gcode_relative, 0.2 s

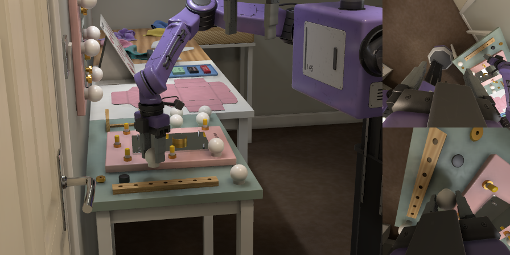R 550 -167 68, 0 0 -100, 43 -90 0, 46. L 420 180 453, 0 0 -100, 46 -89 0, 94. Base. Camera 968 1364 662, -31 -90 -31, -94 33 -2

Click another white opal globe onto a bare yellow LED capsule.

T1 G91 G1 X-21.3 Y-19.0 Z25.0 A0.0 B0.0 C0.0 S36.0
